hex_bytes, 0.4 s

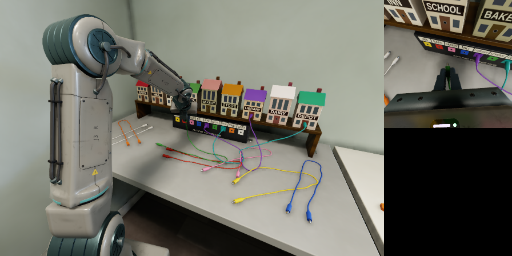R -24 316 769, 7 76 64, 99 0 -11, 10. Base. Camera 430, 0 43 90, 100 -1 0

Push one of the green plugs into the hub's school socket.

792BF17E56CD80197DFFF800800800
